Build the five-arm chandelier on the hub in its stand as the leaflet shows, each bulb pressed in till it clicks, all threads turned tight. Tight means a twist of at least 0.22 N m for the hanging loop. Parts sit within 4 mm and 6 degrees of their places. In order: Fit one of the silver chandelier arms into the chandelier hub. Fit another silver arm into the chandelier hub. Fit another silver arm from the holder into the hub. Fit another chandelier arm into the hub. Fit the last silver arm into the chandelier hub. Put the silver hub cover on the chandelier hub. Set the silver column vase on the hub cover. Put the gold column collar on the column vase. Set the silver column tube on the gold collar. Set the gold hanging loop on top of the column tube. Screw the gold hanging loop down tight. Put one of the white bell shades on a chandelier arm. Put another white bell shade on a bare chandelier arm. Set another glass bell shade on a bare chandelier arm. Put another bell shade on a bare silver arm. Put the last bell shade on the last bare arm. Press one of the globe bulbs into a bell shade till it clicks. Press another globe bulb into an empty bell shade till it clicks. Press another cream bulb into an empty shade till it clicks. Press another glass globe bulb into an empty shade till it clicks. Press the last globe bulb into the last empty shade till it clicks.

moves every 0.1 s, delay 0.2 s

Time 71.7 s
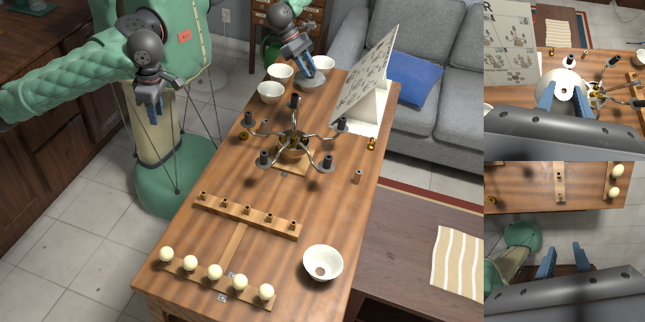C546 R441690475500600500479500402032e328689485 L559703550553574459438500421033e590647681

L483477454499513500500
L484488455499515500500
L485497458499517500500
L489504470499516499500
L493506482499514499500
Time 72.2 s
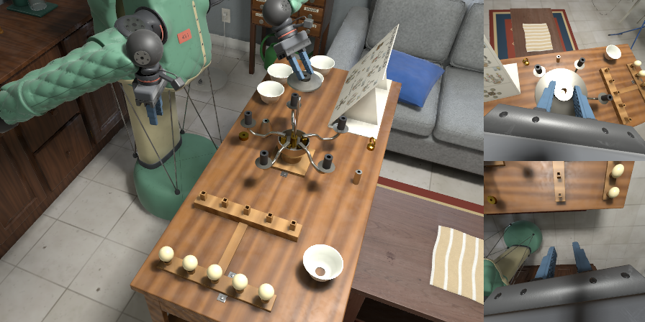C546 R441690475500600500479500402032e329689485 L550693525542575448423500437033e586646665

L496505493499510500500
L498504499500506500500
L498501501500503500500
hold
hold
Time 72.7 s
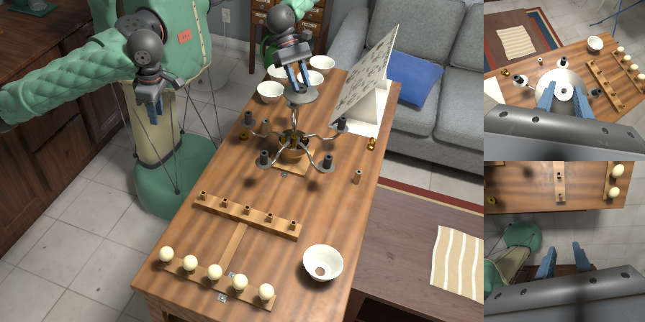C546 R442690475500600500479500402032e329689485 L547696518532574441412500453033e587651663

hold
hold
hold
hold
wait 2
L500499501
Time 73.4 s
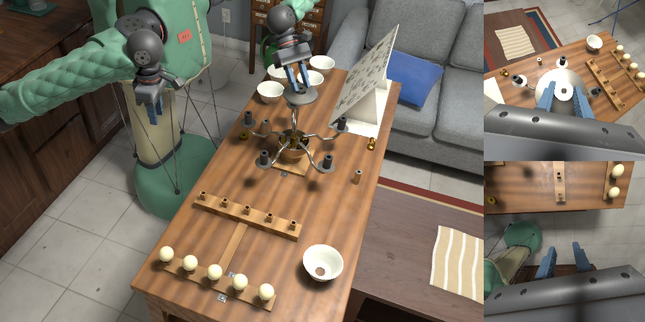C546 R441690475500600500479500402032e329689485 L547696518532574441412500453033e587651663

L500501501
L500503502
L500504502
L500504502
L499504502
L499504502
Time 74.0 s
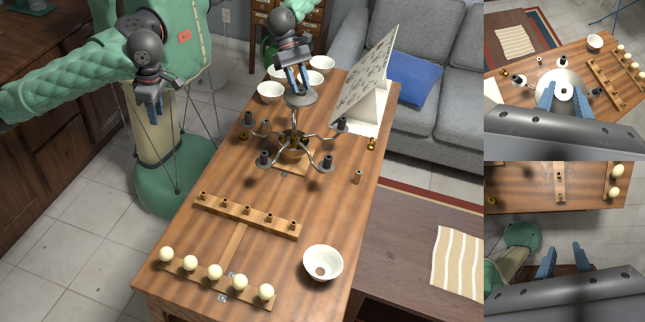C546 R441690475500600500479500402032e329689485 L547698518532574441412500453033e588652663

L500504501
L500504501
L500504501
L500502502
hold
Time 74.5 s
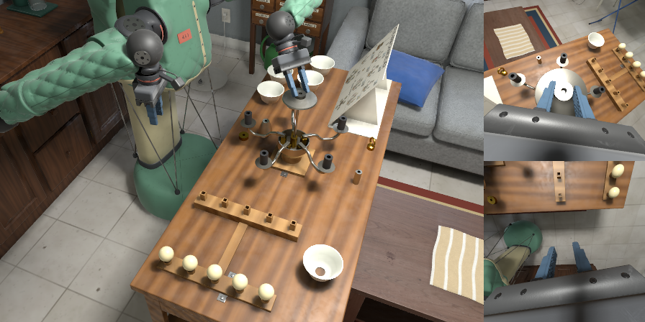C546 R441690475500600500479500402032e329689485 L547701518532574441412500453033e588654662

hold
L500502501
L500509501
L500518501
L500533501
L501541500
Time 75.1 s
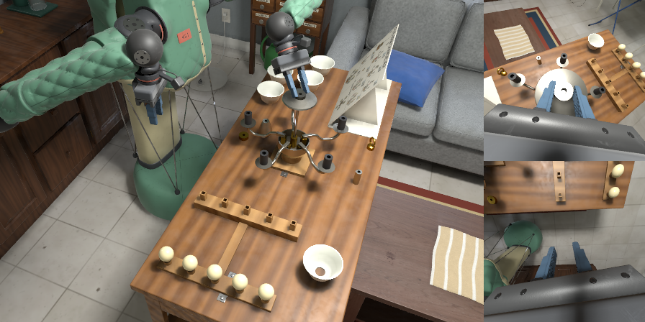C546 R441689475500600500479500402032e329689485 L547703518532573440412500453034e589655662

L500537501e503520491
L500538502e503521491
L500539501e503524490
L500536501
L500534501
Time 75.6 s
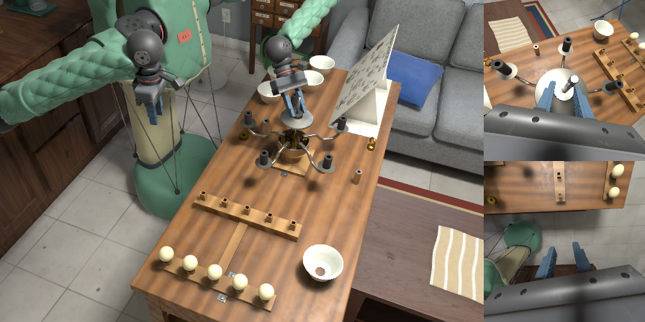C546 R441690475500600500479500402032e329689485 L547726518532574441412500453033e591666659

L500530501
L500524501
L500515501
L500508501
L500502501500500500518
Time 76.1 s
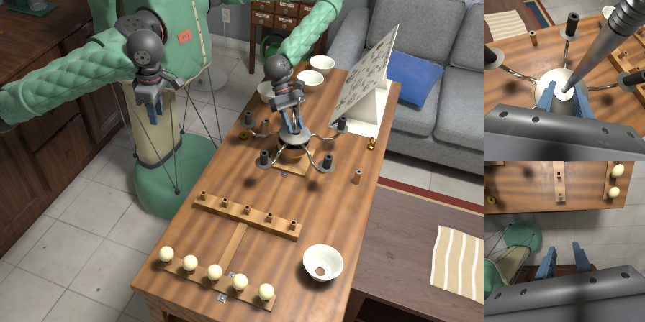C546 R441690475500600500479500402032e329689485 L547741518532574441412500453033e592675658

hold
hold
hold
hold
hold
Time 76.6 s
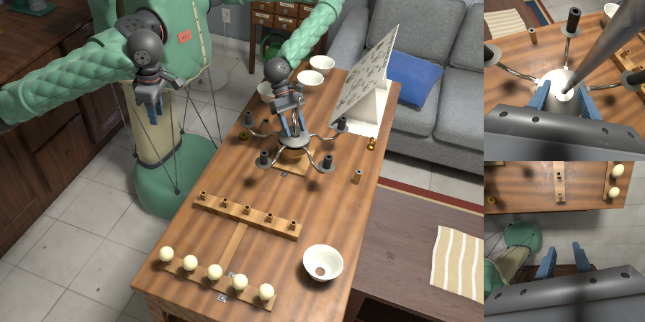C546 R441690475500600500479500402032e329689485 L547742517532574441412500453051e592676657

hold
hold
L499498501
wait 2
L500498502
hold
L499497502
L496491507
L493485513
L490483520500498500500
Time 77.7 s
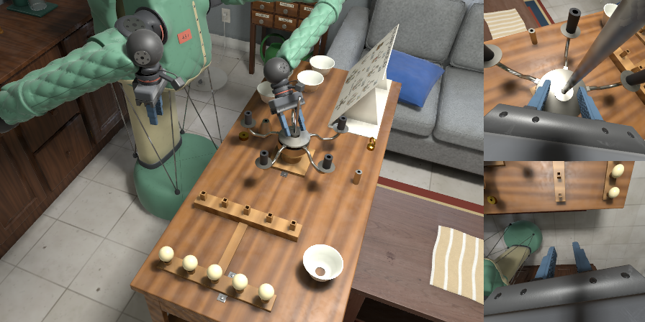C546 R441690475500600500479500402032e329689485 L547741518532574441412500453051e592675658

L487486526500495500500
L481493534500494500500
L477500539500495500526
L476509540500495500500
L477515540500495500500
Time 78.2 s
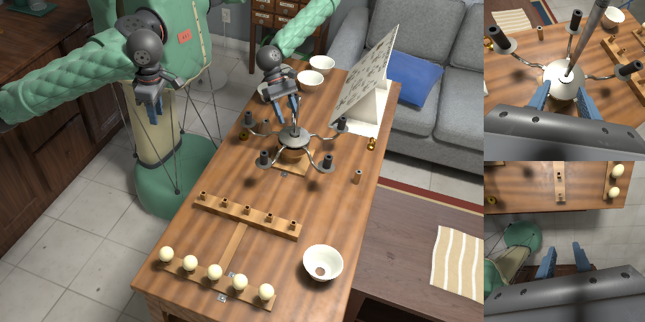C546 R441690475500600500479500402032e329689485 L540735531535574443415500447051e593671664

L477521535500496500500e502510499
L478524528500497500500
L481525519501497500500
L486523512501497500500
L491518508500497500500
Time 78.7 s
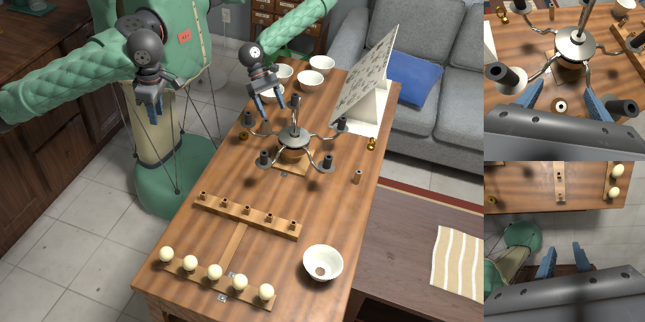C546 R441690475500600500479500402032e329690485 L528746549540574445419500441077e594676663

L496512505
L498506502
hold
hold
hold
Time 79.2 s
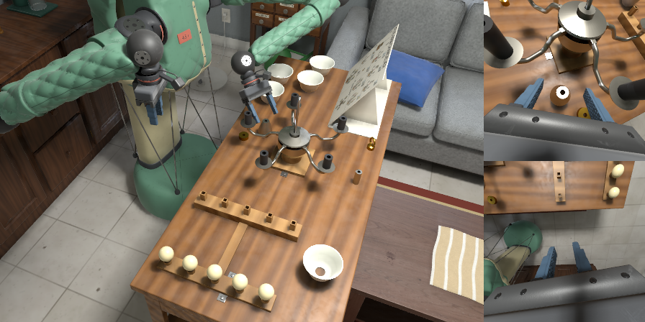C546 R442690475500600500479500402032e329690484 L525753551541574447421500439077e594680660

hold
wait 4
L500506502
L500514502
L500522501
L500527501
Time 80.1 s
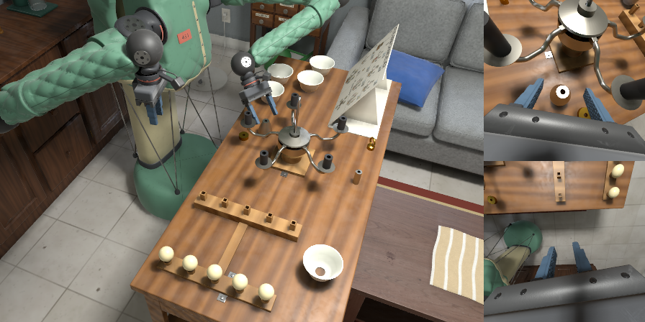C546 R441690475500600500479500402032e329690484 L525756551541574447421500439077e594682660

L500527501
L499522502
L499515502
L499510501
L500505501
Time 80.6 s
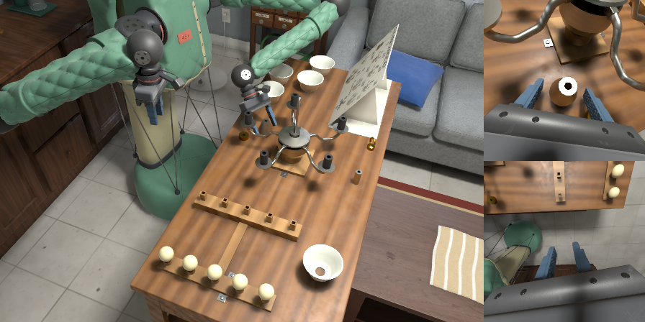C546 R441690475500600500479500402032e329690485 L525770551541574447421500439077e594691658

hold
hold
L499498501500500500460
L499498501500500500460
L500499501500500500460
L500499501500500500460
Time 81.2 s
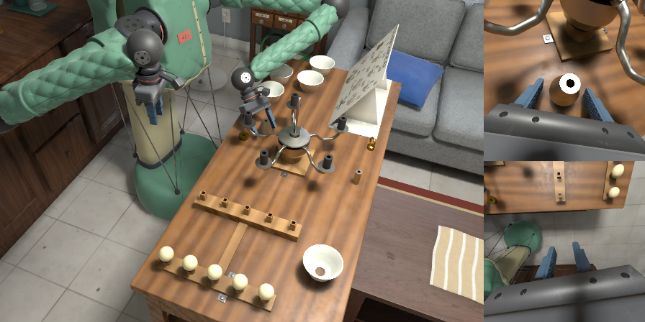C546 R441690475500600500479500402032e329690485 L525771551541574447421500439076e594692658

L500499501500500500460
L500499501500500500490
L500499501500500500490
L499499501500500500490
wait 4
L500493502
L500486502
L500477501
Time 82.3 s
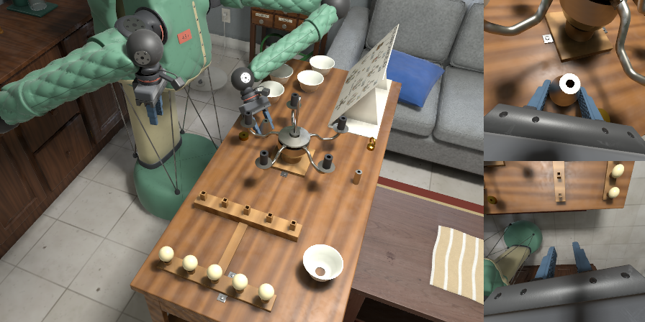C546 R441690475500600500479500402032e329690485 L525771551541574447421500439052e594692658

L500470500
L502461498
L504453495
L506449492
L507448490
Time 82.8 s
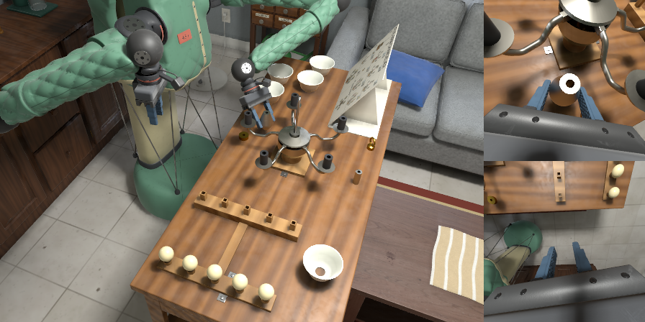C546 R441690475500600500479500402032e329690485 L526756550541574447421500439052e594680660

L508448487e495470502
L509448485e494471501
L510448484e494472501
L512449484e494476501
L512450484e493478499
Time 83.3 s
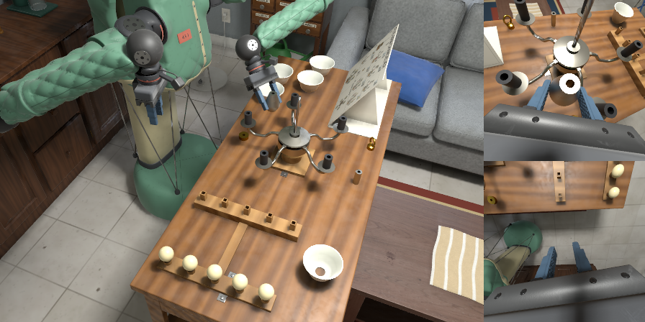C546 R441690475500600500479500402032e329689485 L530729543541574447421500439052e591664663

L512451483e493480498
L514451481e492481496
L515454479
L518460475
L520470473
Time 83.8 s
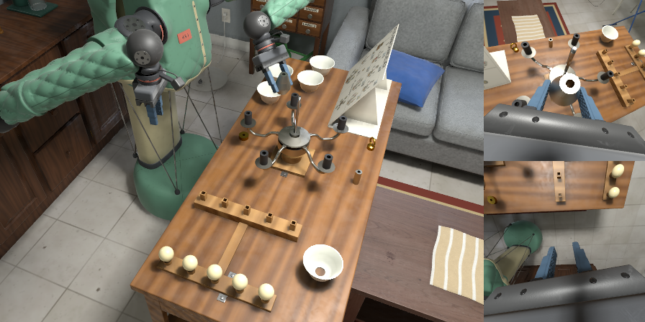C546 R441690475500600500479500402032e329690485 L537703533541574448421500439052e587651664

L520485474
L517500478
L511509486
L506509494499500500500
L501505500
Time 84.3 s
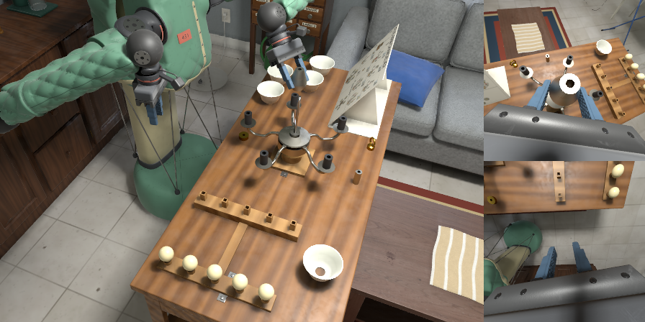C546 R441690475500600500479500402032e329690484 L547695519541575448421500439052e586652658

hold
hold
hold
L500499501
hold
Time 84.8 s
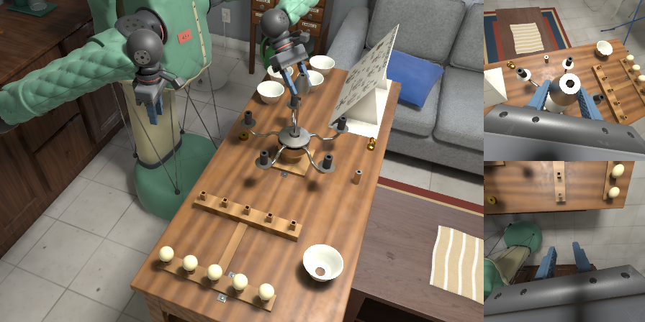C546 R441690475500600500479500402032e329690485 L547697518541574447421500439052e586653658

hold
hold
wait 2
L500500502
L500503501
L500504501
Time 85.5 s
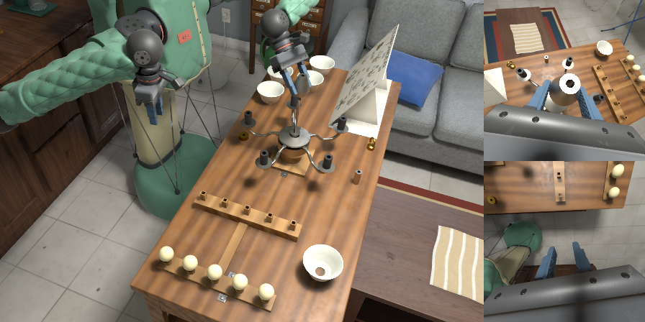C546 R441690475500600500479500402032e329690485 L547698518541574447421500439052e586653658

L500504501
L500504502
L499503502
L499503502
hold
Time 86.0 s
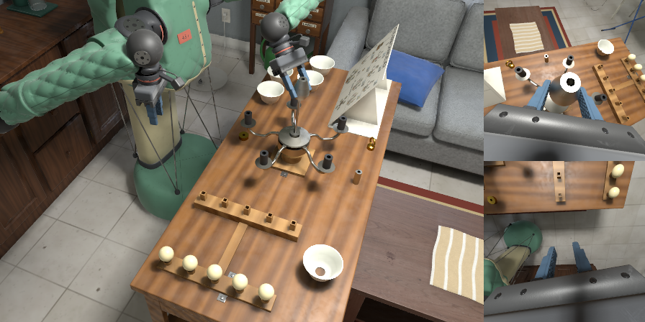C546 R441690475500600500479500402032e329690485 L548701518541574447421500439052e586655657

hold
hold
L500505501
L500514501
L500523502
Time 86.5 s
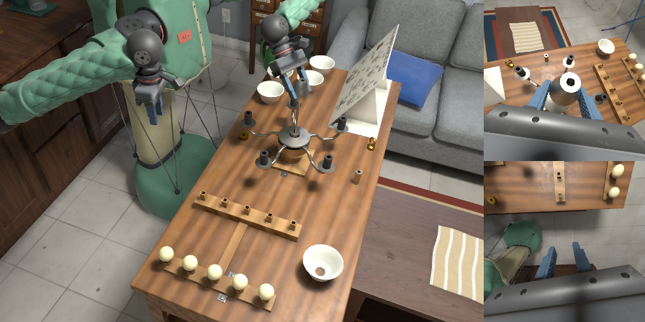C546 R441690475500600500479500402032e329690485 L547703518541574447421500439052e587655657

L500530502
L500534501
L500535501
L500535501
L500534502
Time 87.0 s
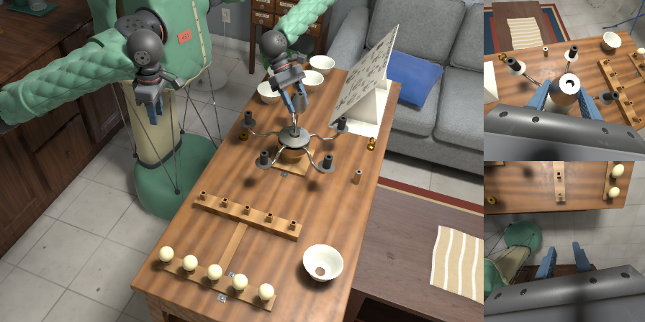C546 R441690475500600500479500402032e329690484 L547719517541574447421500439052e589664655

L500532502
L499527502
L499519501
L499512501
L499506502
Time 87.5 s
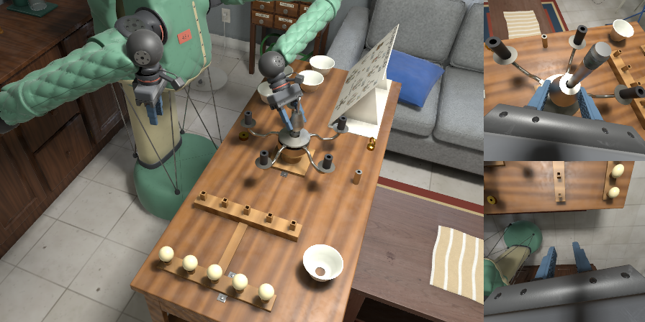C546 R442690475500600500479500402032e329690484 L548735518541574447421500439051e590673653

L499501502500500500519
hold
L500498501
hold
hold
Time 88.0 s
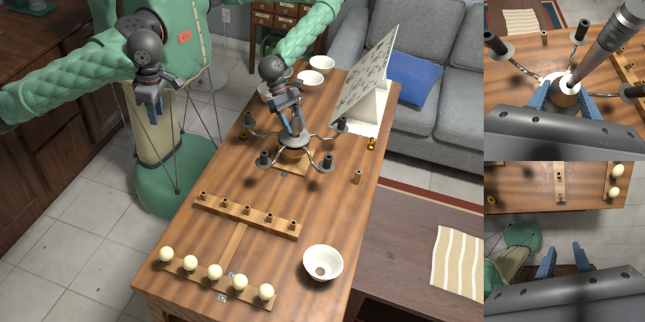C546 R441690475500600500479500402032e329690485 L547737518541574447421500439071e590674653

hold
L496491507
L491485512
L486484518
L482489522e500491504
L477492530
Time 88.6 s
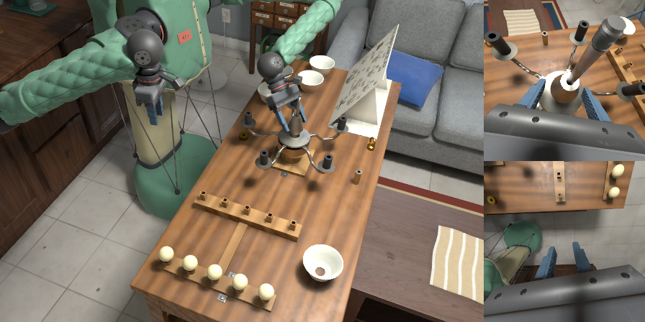C546 R441690475500600500479500402032e329690485 L545734521541574447421500439070e590671655

L470495538501500501500
L465502543
L464508542
L462515540
L462520536501499501491
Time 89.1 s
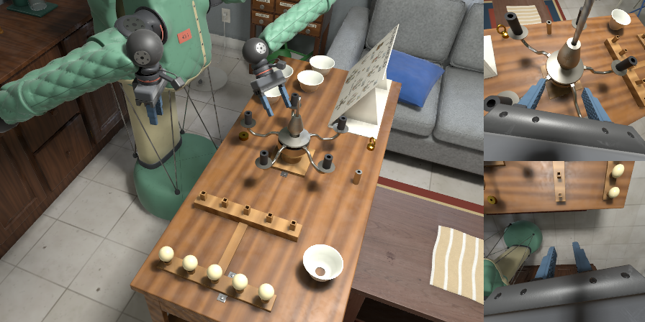C546 R441690475500600500479500402032e329689485 L530732539540575447421500439070e591668660

L460526529
L459531522
L461537512501501500500
L466541503
L476538496501500501500
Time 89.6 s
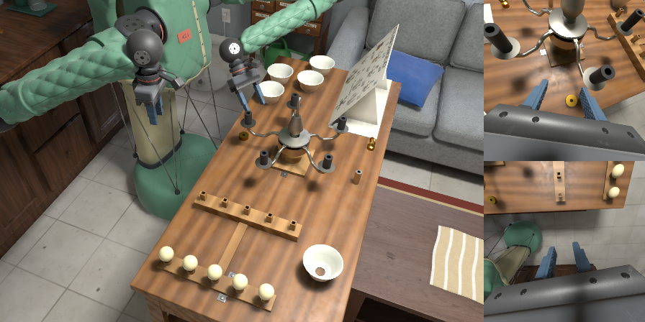C546 R441690475500600500479500402032e329689485 L510746554540576448421500438061e589677648

L485533494
L494523494
L499515494
L501506497
L500501500
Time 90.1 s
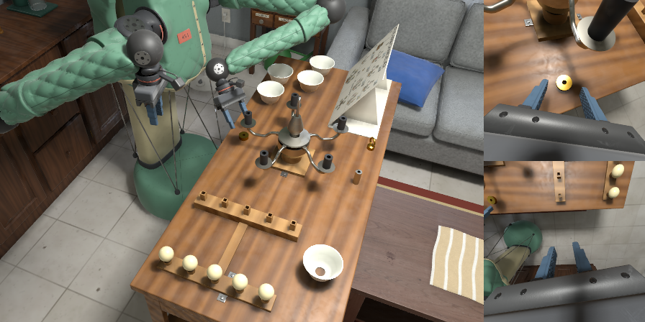C546 R442690475500600500479500402032e329689484 L501764552539577449421500438061e585688638

hold
hold
hold
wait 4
L502503499
L505508496
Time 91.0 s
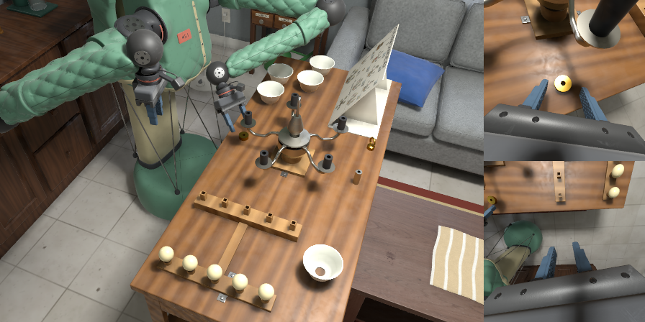C546 R441690475500600500479500402032e329689485 L501765551539577449421500439061e585688637

L507512494
L506511494
L505509495
L503506496
L502503498
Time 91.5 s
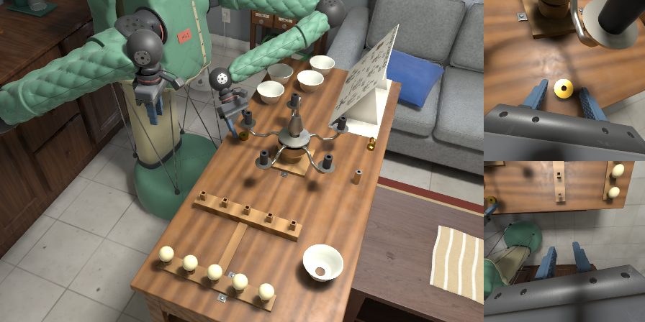C546 R441690475500600500479500402032e329689485 L504771548539577449421500439061e585691637

hold
hold
L499498502500500500460
L499498502500500500460
L500498501500500500460
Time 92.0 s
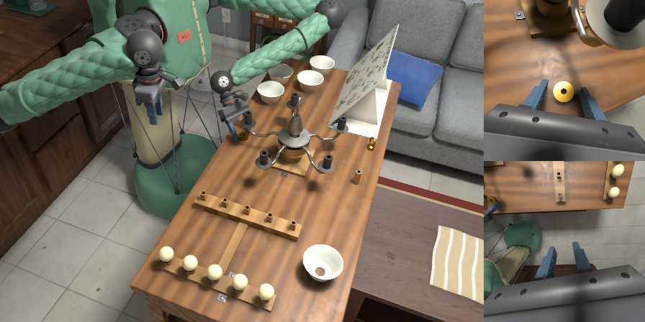C546 R441690475500600500479500402032e329689485 L504772547539577449421500439055e585692637

L500499501500500500464
hold
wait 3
L498495503
L496492506
L494487508
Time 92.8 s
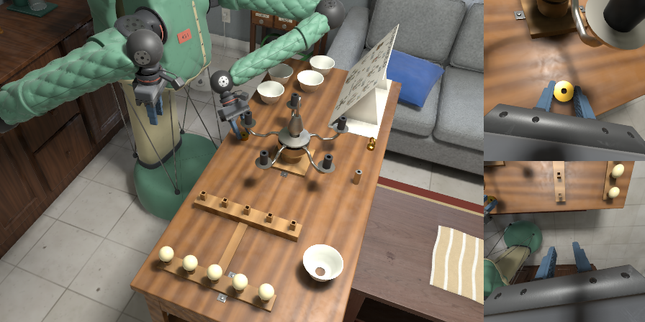C546 R441690475500600500479500402032e329689485 L504771547539577449421500439035e585692637

L493484510
L493477511
L495469511
L501459508
L508453503
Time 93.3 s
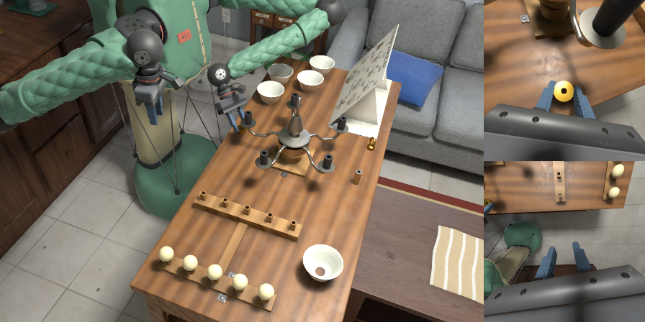C546 R441690475500600500479500402032e329689485 L501763551539577449421500439035e585685639

L515450497
L519452493
L522453490
L524453489
L525455488
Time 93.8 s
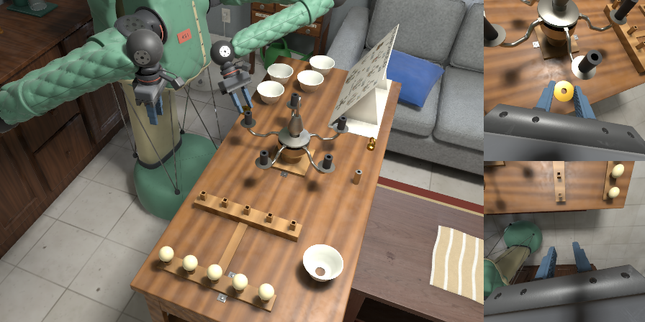C546 R441690475500600500479500402032e329689485 L508739550539577450421500439035e588669649

L525456486
L526457485
L526457484
L526458483
L526459481
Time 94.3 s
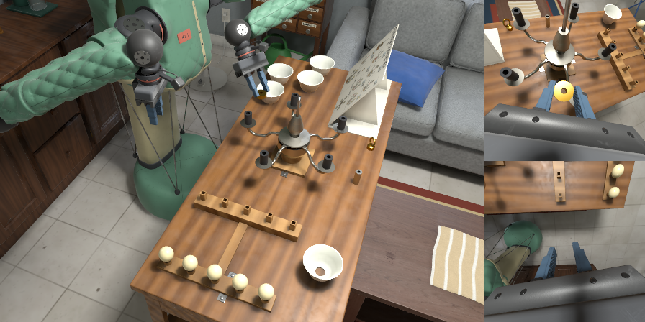C546 R441690475500600500479500402032e329689485 L522716542539577450421500439035e588658659

L527462478
L528466475
L529473472
L530481471
L525496476
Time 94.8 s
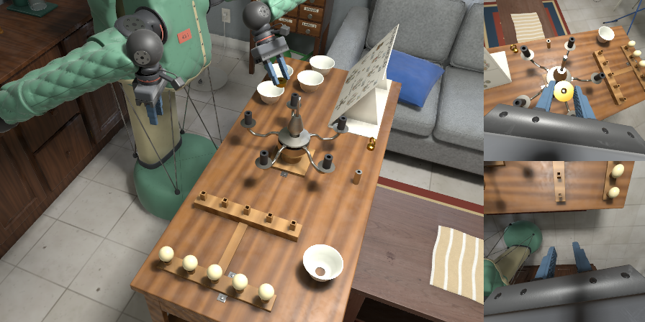C546 R441690475500600500479500402032e329689485 L536696529539577450421500439035e587652660

L521506481
L513511489
L505510496
L501506500
hold
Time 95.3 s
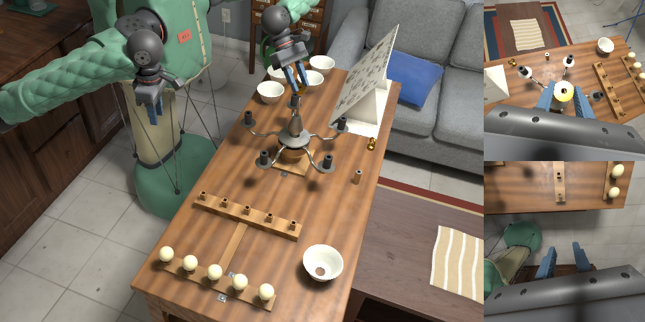C546 R442690475500600500479500402032e329689485 L547697518539577450421500439035e587656657

hold
hold
hold
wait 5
L499500501
L499503501
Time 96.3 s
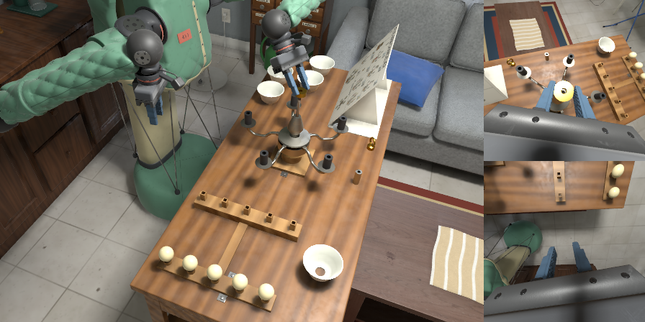C546 R441690475500600500479500402032e329689485 L547699518539577449421500439035e587656657

L499504501
L499504502
L499504502
L500503502
L500501502
